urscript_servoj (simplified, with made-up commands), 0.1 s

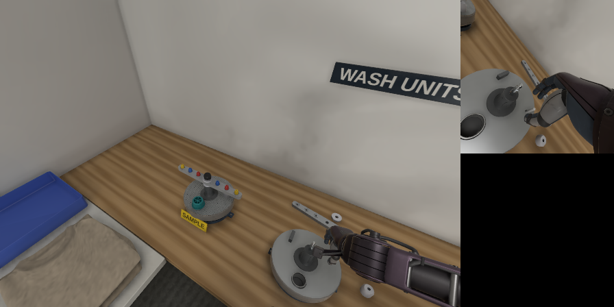R joints 82 35 -111 113 33 -62 87, 485 -46 151, 0 0 -100, 97 22 0, 39, tips 12 13 105, 20 66 105, 5 65 105, -8 34 54, -18 33 49. Torso joints 763. Base. Camera 124 43 695, 66 40 -63, 52 -85 0
servoj([1.4349, 0.6070, -1.9362, 1.9779, 0.5839, -1.0769, 1.5168])
rq_move(130)
set_thumb([0.012, 0.013, 0.105])
set_index([0.020, 0.066, 0.105])
set_middle([0.005, 0.065, 0.105])
set_ring([-0.008, 0.034, 0.054])
set_little([-0.018, 0.033, 0.049])
set_torso([0.763])
set_base([0.000, 0.000, 0.0000])

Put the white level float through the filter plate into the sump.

servoj([1.3984, 0.6987, -1.9648, 1.9334, 0.5287, -1.0147, 1.5339])
rq_move(119)
set_thumb([0.012, 0.011, 0.105])
set_index([0.020, 0.068, 0.105])
set_middle([0.005, 0.067, 0.105])
set_ring([-0.008, 0.034, 0.055])
set_little([-0.018, 0.033, 0.050])
set_torso([0.762])
set_base([0.000, 0.000, -0.0002])
